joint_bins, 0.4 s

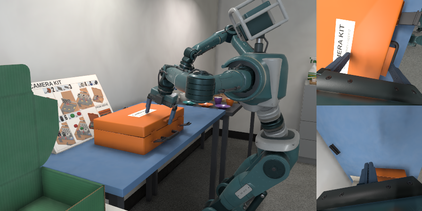R joints 137 27 -132 110 -70 47 155, 481 -92 183, 34 17 -92, -94 -2 -35, 1. L joints 89 84 -85 133 84 -75 -40, 379 292 113, 31 -14 -94, -95 -2 -31, 109. Torso joints 336. Base. Camera -187 1334 417, 47 -86 -21, -88 -48 1

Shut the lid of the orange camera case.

128 128 128 128 128 128 128 13 126 130 127 130 126 130 129 251 128 128 128 128
